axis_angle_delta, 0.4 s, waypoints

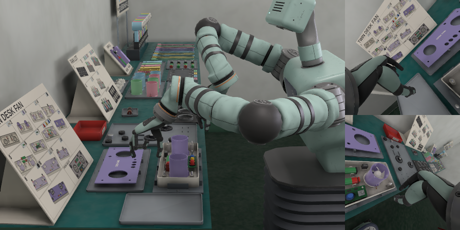R 406 -74 112, -3 2 -100, 50 -87 -3, 8, tips 12 24 104, 13 54 106, 5 36 62. L 569 220 132, 0 0 -100, -100 0 0, 36, tips 13 -6 104, 13 -73 105, 5 -36 62. Base. Camera 453 1460 618, 3 -96 -29, -100 -3 -1

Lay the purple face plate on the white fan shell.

right position: 3.4 -0.9 0.4; rotation: 0.18 -0.08 0.98 7.7; gripper: 2.8; thumb: 0.0 -1.5 0.0; index: 0.0 1.5 0.0; middle: 0.0 0.0 0.0
left position: 3.3 -1.6 -2.8; rotation: -1.00 0.01 -0.01 3.3; gripper: 3.6; thumb: 0.0 0.0 0.0; index: 0.0 0.0 0.0; middle: 0.0 0.0 -0.1
